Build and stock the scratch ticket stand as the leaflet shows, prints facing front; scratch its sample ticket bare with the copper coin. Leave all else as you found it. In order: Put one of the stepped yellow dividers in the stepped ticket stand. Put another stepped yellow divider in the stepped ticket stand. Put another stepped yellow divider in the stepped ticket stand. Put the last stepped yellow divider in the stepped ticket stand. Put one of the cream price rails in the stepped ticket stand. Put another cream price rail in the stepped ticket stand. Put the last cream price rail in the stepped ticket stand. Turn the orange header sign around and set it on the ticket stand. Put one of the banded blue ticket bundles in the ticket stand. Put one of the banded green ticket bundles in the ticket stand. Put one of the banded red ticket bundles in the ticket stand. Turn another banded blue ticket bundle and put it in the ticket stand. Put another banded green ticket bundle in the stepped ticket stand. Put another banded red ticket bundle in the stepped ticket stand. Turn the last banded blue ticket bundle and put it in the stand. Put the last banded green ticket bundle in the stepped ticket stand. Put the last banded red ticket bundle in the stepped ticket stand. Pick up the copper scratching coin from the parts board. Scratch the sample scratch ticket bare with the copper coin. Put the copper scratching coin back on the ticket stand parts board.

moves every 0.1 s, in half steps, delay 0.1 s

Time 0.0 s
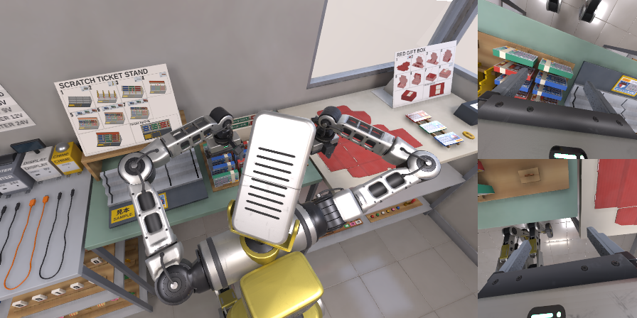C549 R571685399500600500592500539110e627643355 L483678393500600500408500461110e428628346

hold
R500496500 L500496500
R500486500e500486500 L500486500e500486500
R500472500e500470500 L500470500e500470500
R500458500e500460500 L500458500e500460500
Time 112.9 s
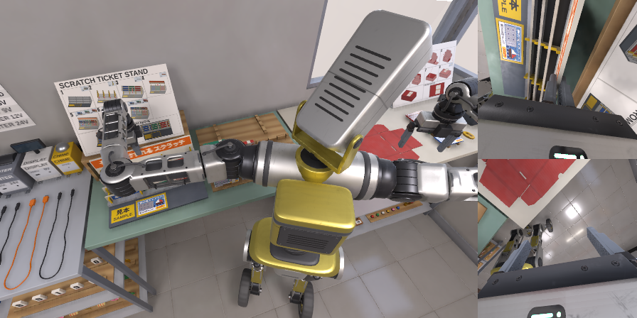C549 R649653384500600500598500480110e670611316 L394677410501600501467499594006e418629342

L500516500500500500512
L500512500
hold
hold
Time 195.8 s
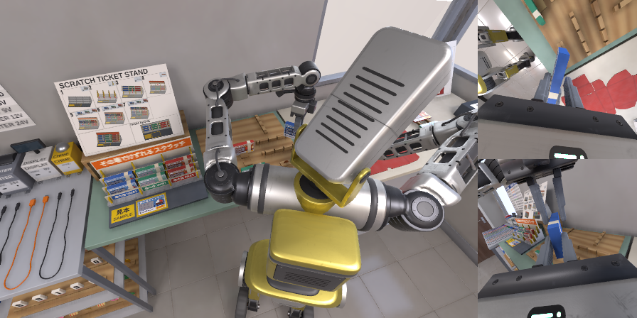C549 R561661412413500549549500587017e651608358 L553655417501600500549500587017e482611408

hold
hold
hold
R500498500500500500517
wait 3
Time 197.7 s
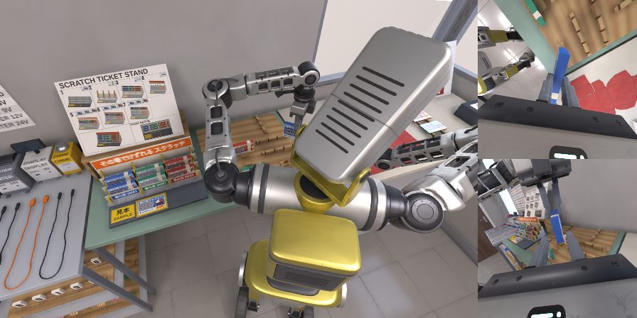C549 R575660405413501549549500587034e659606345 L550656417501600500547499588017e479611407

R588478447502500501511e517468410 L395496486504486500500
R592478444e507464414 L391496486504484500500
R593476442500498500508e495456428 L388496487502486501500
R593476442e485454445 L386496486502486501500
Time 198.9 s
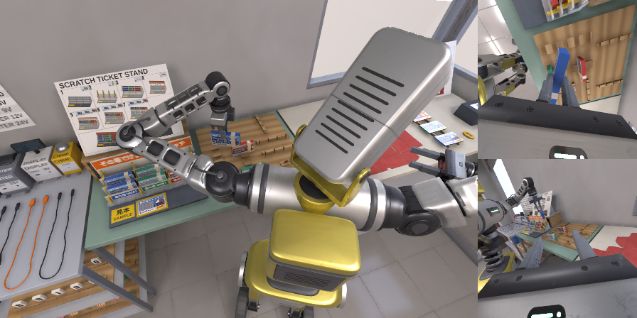C549 R634647369413500549549500587057e656586312 L479654408500600509517491598017e420623368

R510496494500500500503 L388498487504484500500
L388496487504486500500
R500500500 L388496487503486502500
L388496487502484501500e493528432
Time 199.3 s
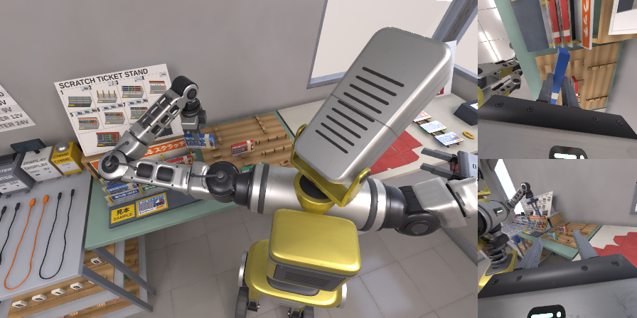C549 R638645367413500549549500587060e656586311 L455653405500599512505488599017e413630348

L390498488503484499500e495520435
L390498488504486500500e499502437
R500498500 L388498487503486502500e501486438
Re501498503 L388496487503486502500e503474446
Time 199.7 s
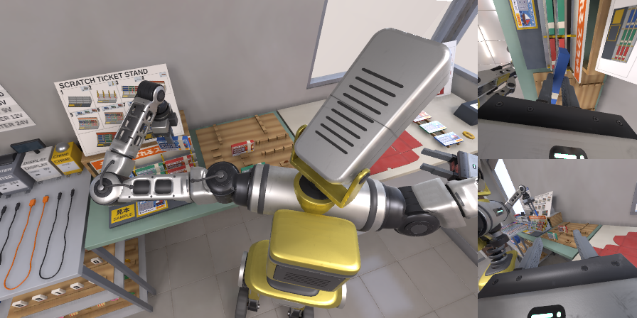C549 R638645367413500549549500587060e656586311 L428653401498599515493485599017e413632330

Re499498502 L387496488504484500500e506466453
L387496488504484500500e506462465
L387496488505486503500e504476481
L390496488505486503500e502490492
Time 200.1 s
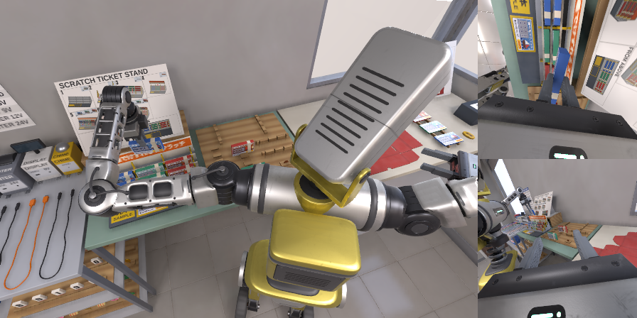C549 R638645367413500549549500587060e656586311 L406653399497599516483483597017e414626323

L390498488504484500500
L391502489504484500500
L398510493504486500500
L425526494503490502500
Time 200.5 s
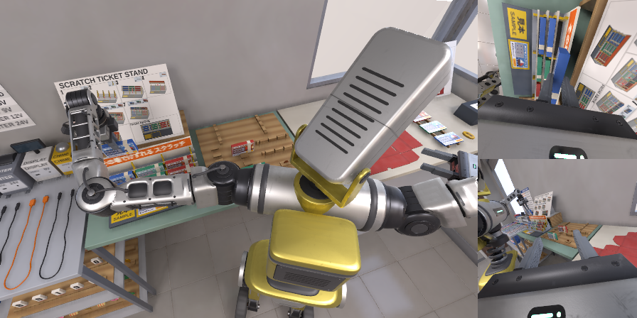C549 R638645367413500549549500587060e656586311 L382652395495598519472480594017e414625324

L453540498502494501500
L475548500
L490552501
L497554501
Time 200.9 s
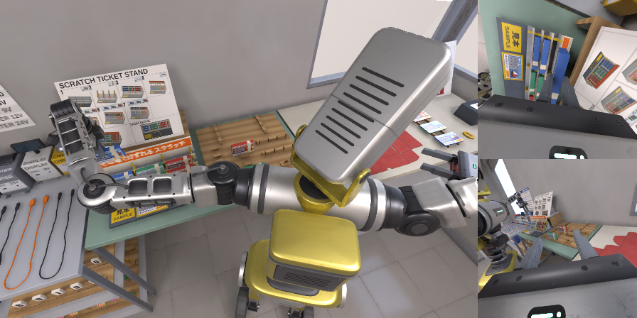C549 R638645367413500549549500587060e656586311 L370660394494598520468479592017e413625326

L500554500
L500552500
L502546501
L502528501
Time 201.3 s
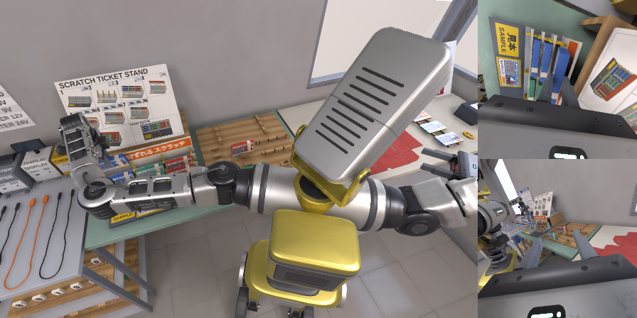C549 R638645367413500549549500587060e656586311 L370672394493598520468479592017e413627324

hold
L500500500
hold
hold
hold
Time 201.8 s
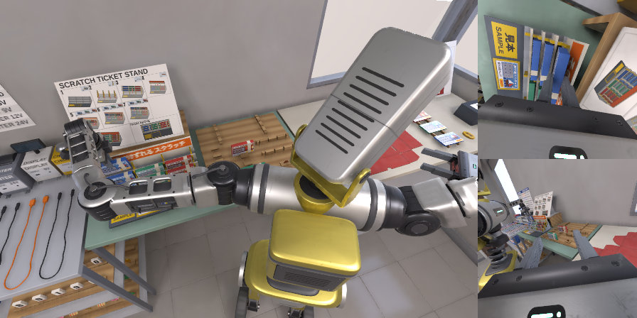C549 R638645367413500549549500587060e656586311 L370676394493598520468479592017e413627323

hold
L500506500502500501500
L499514502
L499518502
L501516503
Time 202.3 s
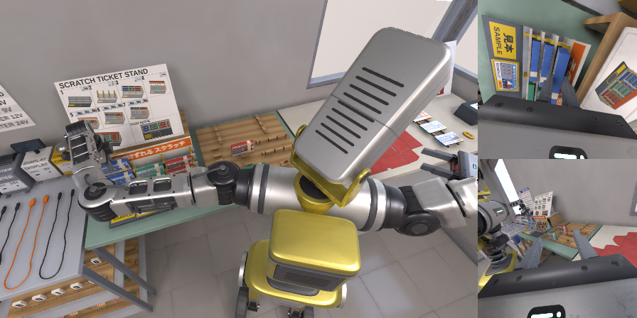C549 R638645367413500549549500587060e656586311 L370678395493598521468478592017e414627323

L502514501
L501512498
hold
L500502500
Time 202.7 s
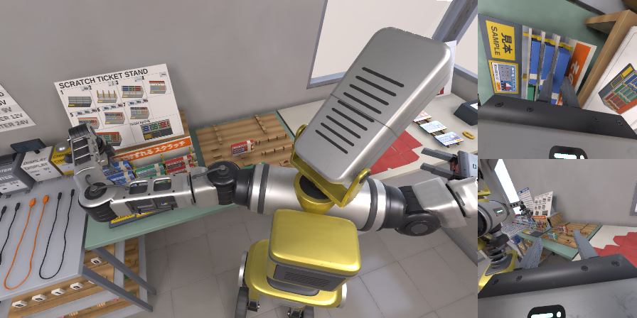C549 R638645367413500549549500587060e656586311 L370681395493598521468478592017e414628323

hold
hold
L500500500499498502510
L500500500499498502505
L501496498500500500500
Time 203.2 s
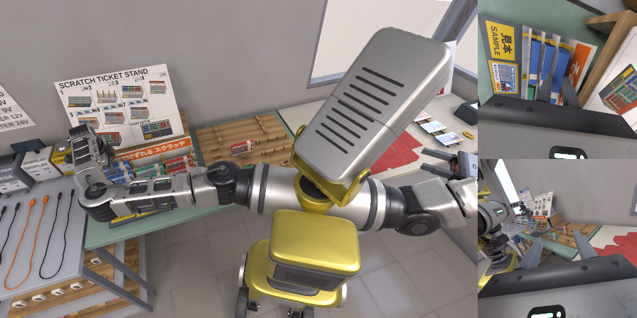C549 R638645367413500549549500587060e656586311 L370681395492598521467478592027e414627323

L501476494e501504494
L505454491
L515440495
L531440499
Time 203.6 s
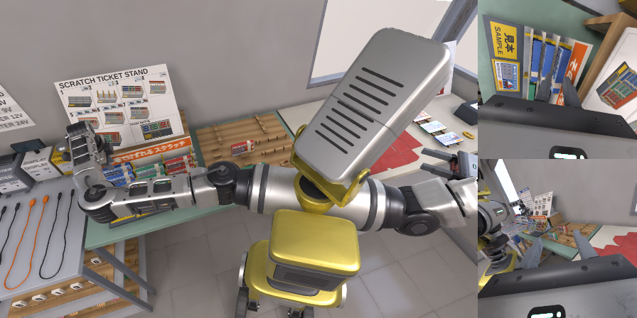C549 R638645367413500549549500587060e656586311 L371676394493597521467478592022e414628322

L563466506498500499500
L594498510495500497503
L606516512495502497500
L609522511495502497500e502506488
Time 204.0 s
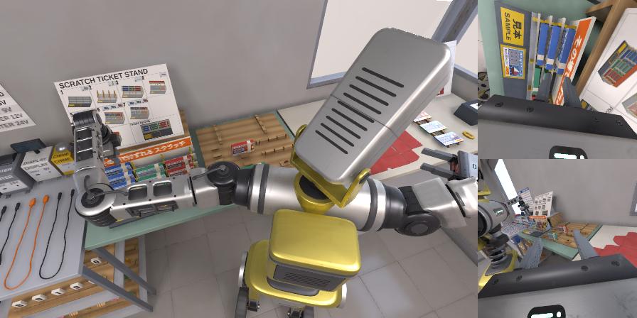C549 R638645367413500549549500587060e656586311 L383668395493598519467479592025e415626318

L610524510495500497500
L609522511495500497500
L609524511495502497500
L610522512495502497500
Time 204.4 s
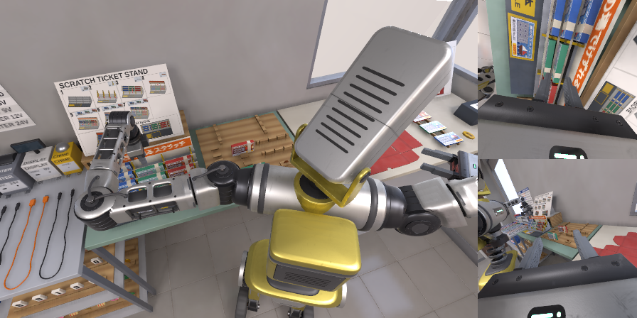C549 R638645367413500549549500587060e656586311 L407673397494599516467483593025e415626317

L609522511495500497500e493502533
L609522511495500497503e491508543
L609522511495502497500
L607522510
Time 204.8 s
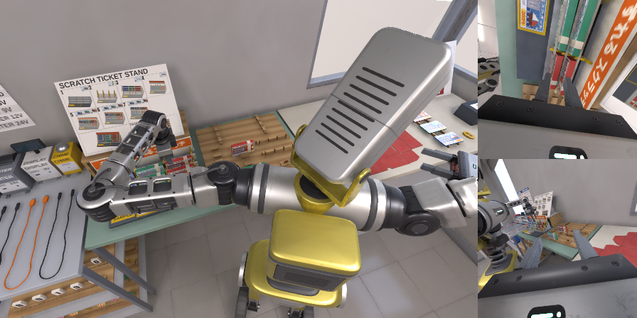C549 R638645367413500549549500587060e656586311 L433678400495599511468488594028e413626326

L607522510497500498500
L609522511495500497500
L608520513495502497500
L607520510495502497500
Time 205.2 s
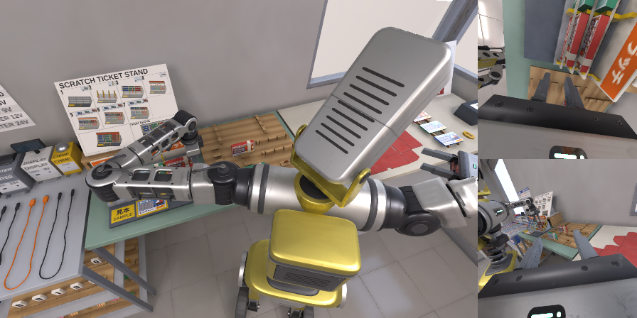C549 R638645367413500549549500587060e656586311 L454682402496600509468490594028e413627339

L607520510495500497500
L607522510495500497503
L608522513
L607522510497500498500e554520607
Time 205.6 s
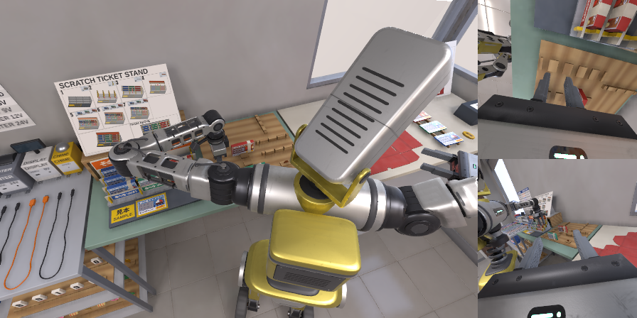C549 R638645367413500549549500587060e656586311 L477687404498600505469495595032e417631363

L607520510495502497500e568518603
L604520511495502497500e571516593
L587518508e569518574
L565510507498500499500
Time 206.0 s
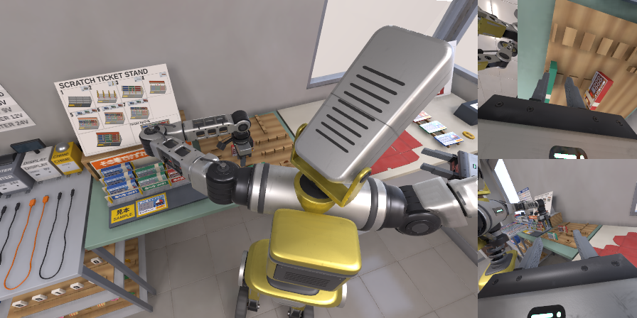C549 R638646367413500549549500587060e656586311 L500692406499600501470498595031e432636385

L536506502
hold
L500500500
hold
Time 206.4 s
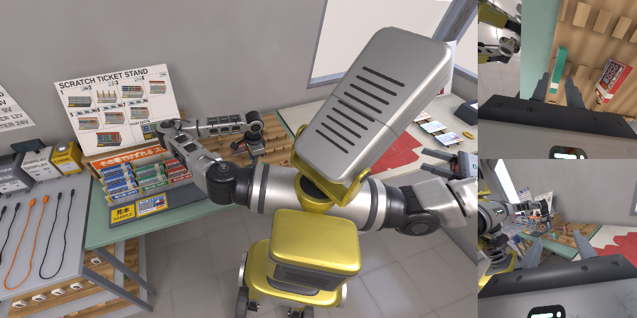C549 R638645367413500549549500587060e656586311 L509693407499600500470499595031e439638392

hold
L501522503499500497497
L501544503
L499546502
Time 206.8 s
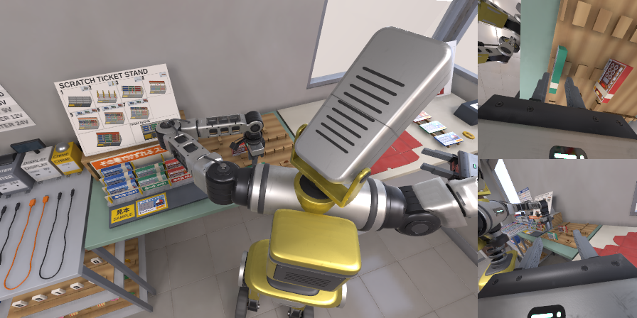C549 R638645367413500549549500587060e656586311 L509695407500600500470500595031e439639392

L500536500
L500520500500502500500
L500506500
hold
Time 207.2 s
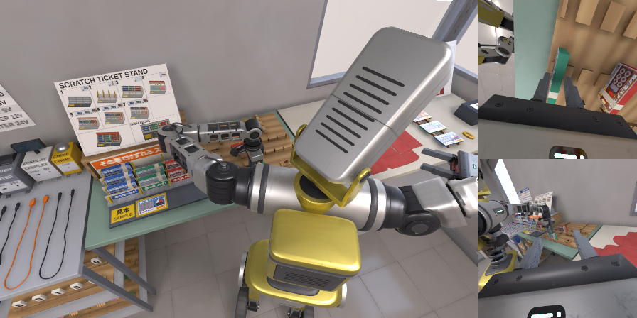C549 R638645367413500549549500587060e656586311 L509703407500600500470500595028e439642391

L500500500500500500472
hold
hold
hold
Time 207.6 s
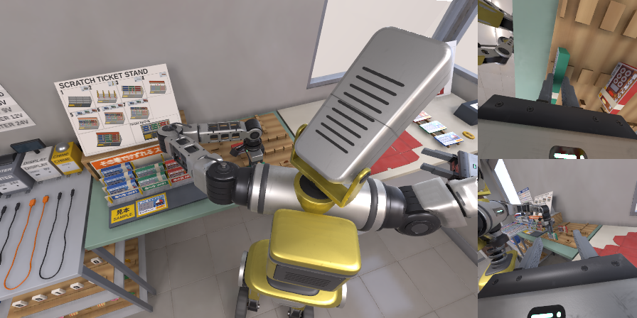C549 R638645367413500549549500587060e656586311 L509703407500600500470500595017e439642391

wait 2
L498466499
L491432500
L462424499503498499500
L429436499504498500500
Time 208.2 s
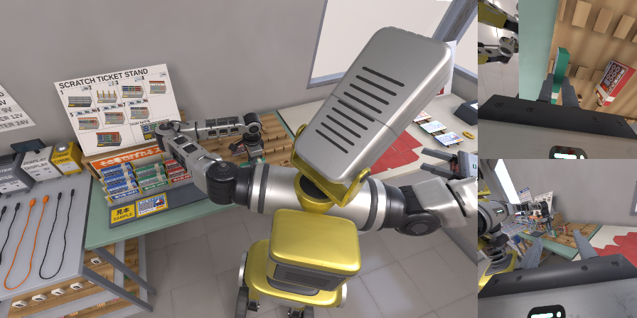C549 R638645367413500549549500587060e656586311 L508694407501600500470500595017e438639391

L407450498503500502500
L400460498503500502500
L398464497505500503500
L398462497505498503500
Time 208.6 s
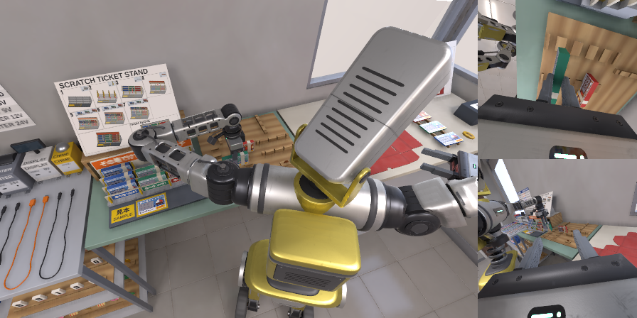C549 R638645367413500549549500587060e656586311 L487683407500600504470496595017e424633376

L398462497505498503500
L397464499505498503500
L397464499505500503500
L398464497505500503500e483494417
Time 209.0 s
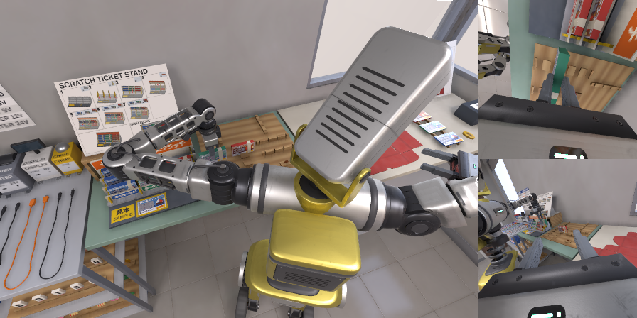C549 R638645367413500549549500587060e656586311 L465675406498600508469492595017e415629355

L398464497505498503500e488502424
L398464497505498503500
L397462499508498502500
L396462496
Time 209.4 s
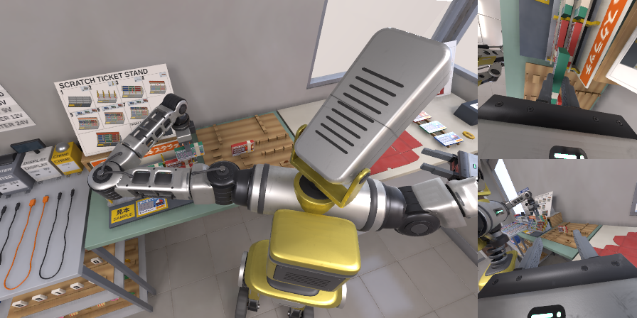C549 R638645367413500549549500587060e656586311 L440666406497599513468487594017e412628335

L396464496505500503500
L397464499507500504500e501506470
L397464499507498504500e502506485
L400464498505498503500e501504489
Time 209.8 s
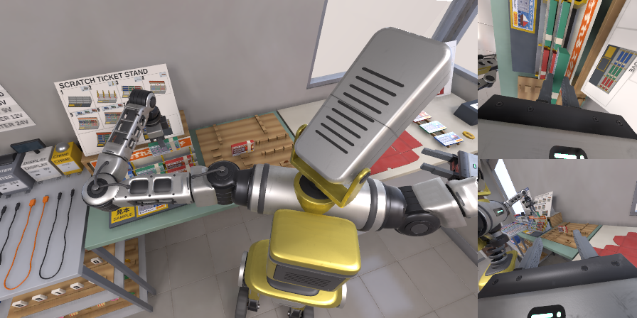C549 R638645367413500549549500587060e656586311 L420659405495598517468483593017e413628329

L405470497505498503500
L415480500505500503500
L443508500
L472534500
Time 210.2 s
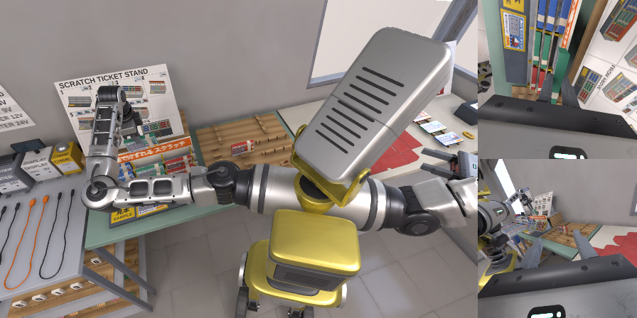C549 R638645367413500549549500587060e656586311 L401654405494598520468479592017e413628328

L493548501
L500552500
L500554500
L500552500
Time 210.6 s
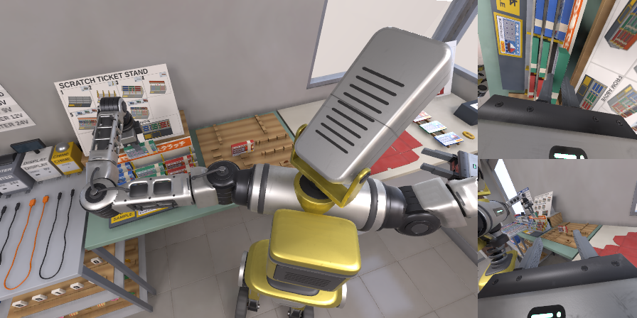C549 R638645367413500549549500587060e656586311 L399665405494598520468479592017e413628325

L500550500e500508491
L502546501e499508493
L502526501e500504496
L501508498
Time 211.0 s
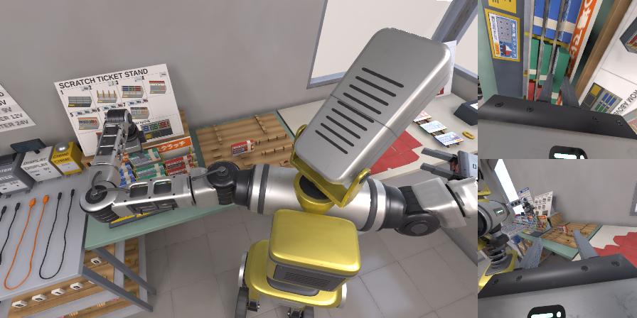C549 R638645367413500549549500587060e656586311 L399675405494598520468479592017e413629323

hold
hold
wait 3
L500506500502498501500
L500514500
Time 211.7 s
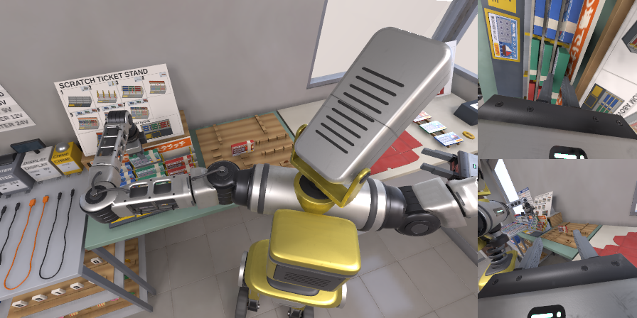C549 R638645367413500549549500587060e656586311 L399676405493598521467478592017e414629322

L500516500
L500516500502500501500
L500514500
L501512498
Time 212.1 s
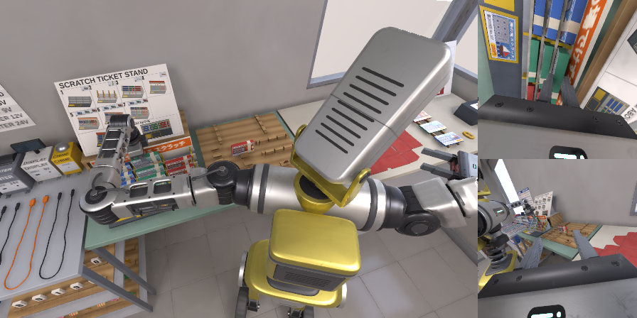C549 R638645367413500549549500587060e656586311 L399680405493597521467477592017e414629322

hold
L500502500
hold
hold
L500500500500500500510
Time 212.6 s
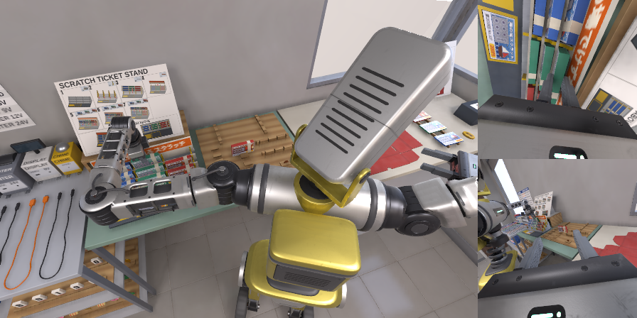C549 R638645367413500549549500587060e656586311 L399681405493597521467477592017e414629321

L500500500500500500505
L501496498
L503476495
L505454491
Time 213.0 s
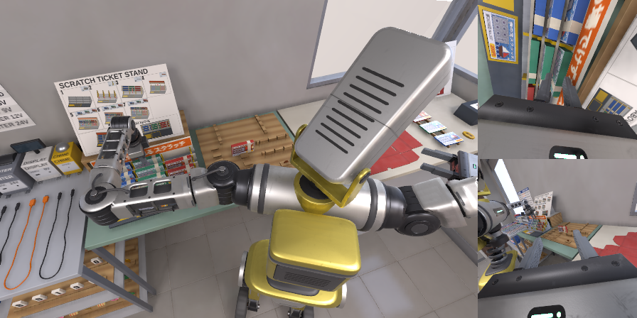C549 R638645367413500549549500587060e656586311 L399680404493597521467477592022e414629321

L511438497
L524436507
L557456521496500500500e494502531
L587478529492502498500
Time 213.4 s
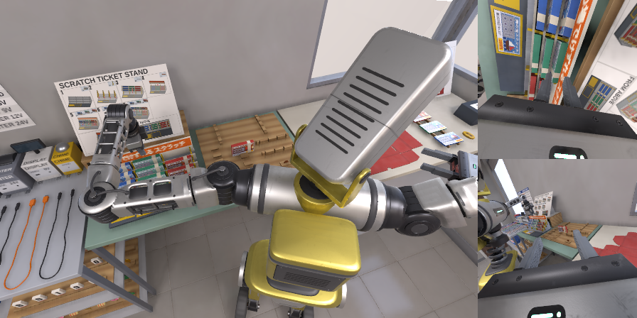C549 R638645366413500549549500587060e656586311 L406667405493598520467478592022e413629324

L600492534492502498500
L600500534494500499500
L600502534495500497500
L602502535493502496500
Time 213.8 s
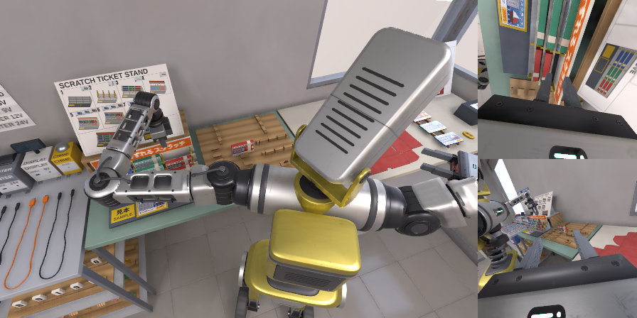C549 R638645367413500549549500587060e656586311 L427666413494599516467483593022e412628336

L602500535493502496500
L602500535495502497500
L600502534495500497500
L600506534494500499500
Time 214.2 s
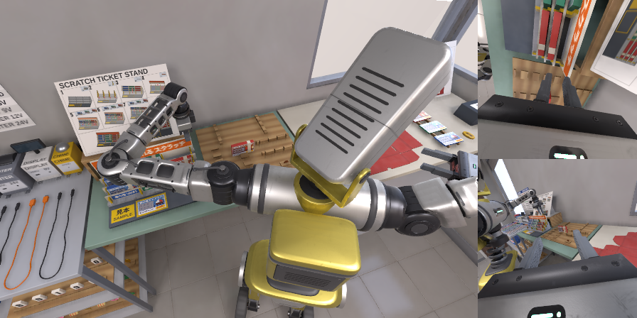C549 R638645367413500549549500587060e656586311 L447666419496599512468488594022e414628350

L599516536494502499500
Re501500498 L596526538495502497503e537502585
L588540539495500497500
L583550540495500497503
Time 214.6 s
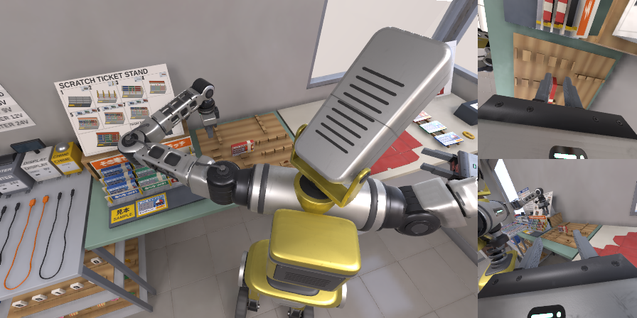C549 R638645367413500549549500587060e656586311 L468670427497600507468492595025e420629369

L580558541495502497500
L577562542497502498503
L576562541497500498500
L574560540497500498500
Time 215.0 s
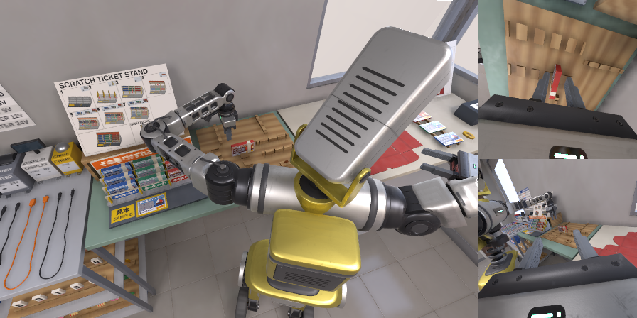C549 R638645367413500549549500587060e656586311 L485683436498600503469497595031e431633385

L563552536497502498500
L548540525
L526522515
hold
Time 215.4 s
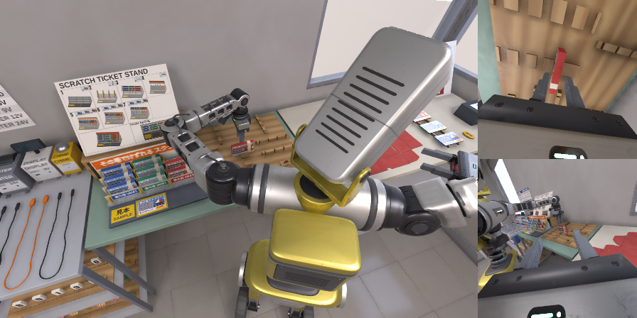C549 R638645367413500549549500587060e656586311 L498693443499600500470500595031e443638395

hold
hold
hold
L500522500498500499497e500500500
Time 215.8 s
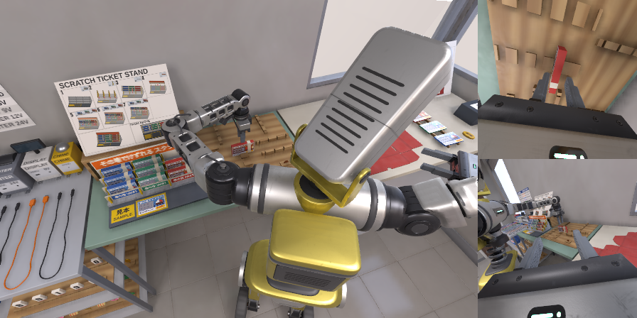C549 R638645367413500549549500587060e656586311 L498693443499600501470499595031e443638396

L500542500499500497500
L500546500
L500536500
L500520500500500500500
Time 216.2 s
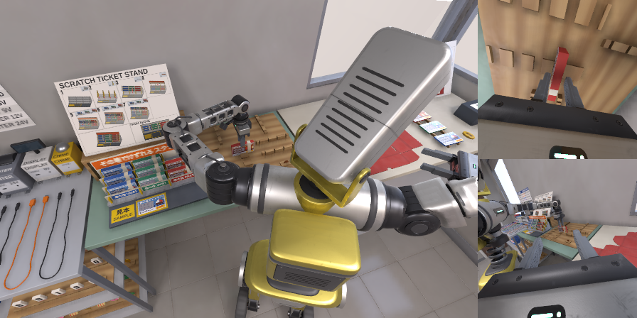C549 R638645367413500549549500587060e656586311 L498701443501600500470500595028e444640395

L500506500
hold
L500500500500500500472
hold
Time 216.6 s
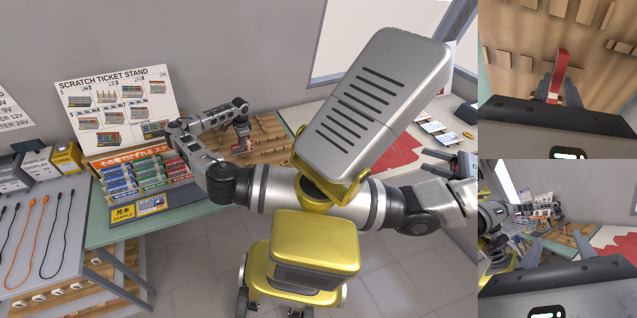C549 R638645367413500549549500587060e656586311 L498703443501600500470500595027e444641395

hold
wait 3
L501464498
L495428497
L476410489502500501500
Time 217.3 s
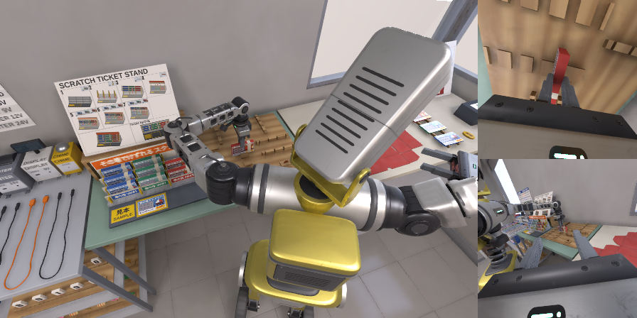C549 R638645367413500549549500587060e656586311 L498700443501600500470500595017e444640395

L455412479503500502500
L441414473506498501500
L435418468
L432422466503500502500
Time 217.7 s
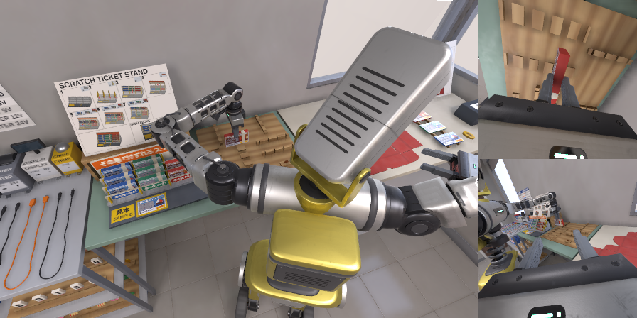C549 R638645367413500549549500587060e656586311 L488679438500600504469496595017e433632387

L431422468505500503500
L431422468505498503500
L428426468505498503500
L422436467505500503500
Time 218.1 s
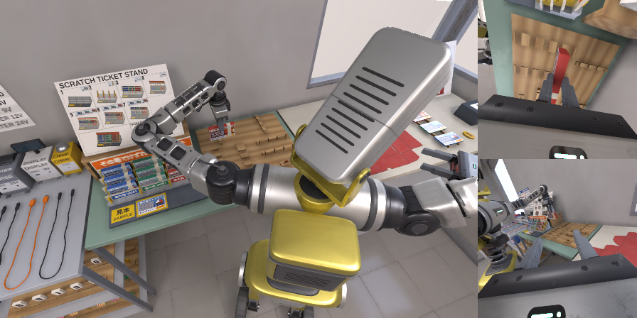C549 R638645367413500549549500587060e656586311 L473662431498600507468492595017e424628376

L414448465508500502500
L406464463508498502500
L401478464508498502500
L397490467509498505500
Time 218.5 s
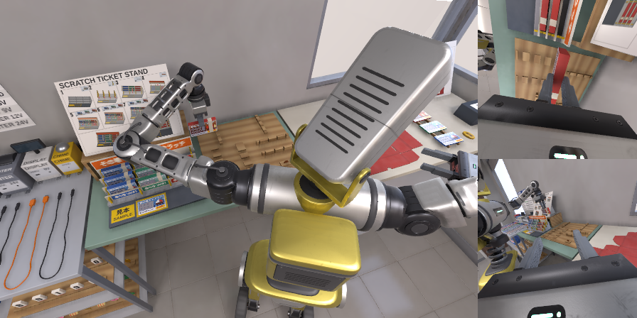C549 R638645367413500549549500587060e656586311 L456653424497599513468487594017e418627364

L399498468509498505500
L408506468507498504500e483508421
L421514473507498504500e489510431
L449528485e494508450
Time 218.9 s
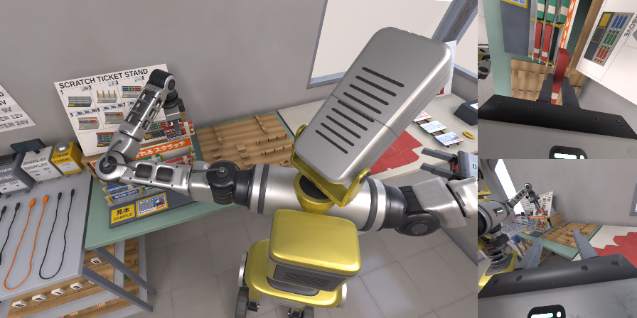C549 R638645367413500549549500587060e656586311 L435652417494598518467481592017e413628346

L476542493e497504466
L492550498500500500500e498502476
L498552499e498502480
L501552498e498500483
